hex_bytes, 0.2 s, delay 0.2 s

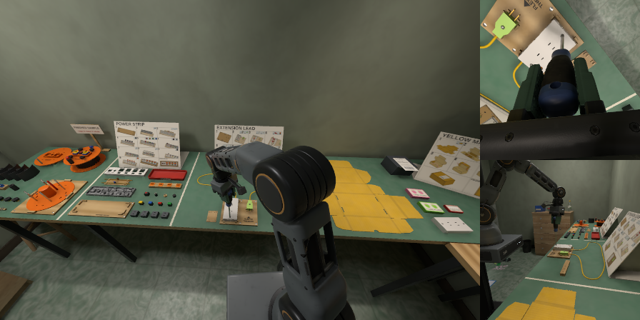R -48 544 403, 14 98 -11, -58 -1 -81, 31. Base. Camera 745, 0 65 76, 100 0 0

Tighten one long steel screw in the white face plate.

8008088016F5802DA5C46800800800
